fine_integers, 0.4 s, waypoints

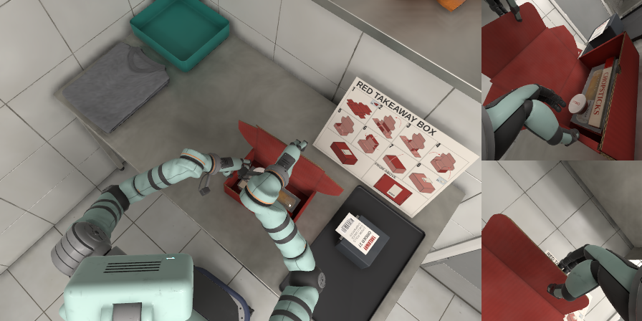R 577 -25 303, 59 -5 -81, 80 -7 59, 24, tips 13 21 104, 18 58 105, 4 57 105. L 505 112 104, 20 -15 -97, -77 58 -25, 43, tips 13 -11 104, 18 -67 105, 4 -67 105. Base. Camera 154 -128 1185, 33 22 -92, 57 -82 1
57661,-2544,30316,19278,17660,5752,2402,1269,2076,10434,1775,5753,10528,359,5724,10533,50486,11235,10447,-13371,26920,-3474,4329,1285,-1112,10370,1814,-6685,10501,380,-6717,10526,0,0,0

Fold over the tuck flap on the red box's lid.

58126,-2487,30401,19550,17918,5436,1751,1277,2371,10436,1774,5560,10535,359,5526,10538,50489,11222,9993,-13502,26804,-3664,5059,1378,-373,10391,1808,-6638,10504,382,-6728,10525,-6,4,-2
